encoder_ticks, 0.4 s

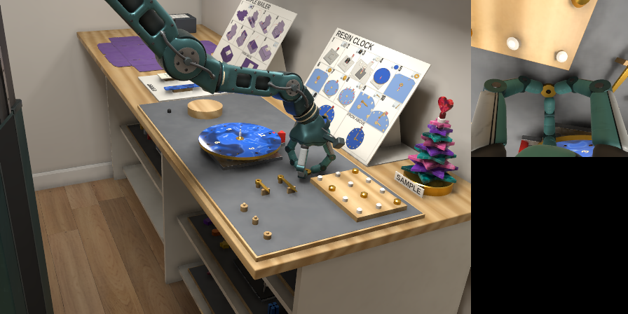R joints -19 33 45 -13 -39 -160, 587 156 851, 0 1 -100, -100 -10 0, 21, tips 0 -21 137, 15 9 137, -16 9 137. Torso joints 807. Base. Camera 320 -984 1467, 7 89 -45, 100 -6 4
1837,2418,2559,1904,1607,231,21,0,-21,137,15,9,137,-16,9,137,807,0,0,2048

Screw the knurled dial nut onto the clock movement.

1837,2413,2577,1908,1594,227,5,0,-16,135,11,7,134,-11,6,134,807,0,0,2048
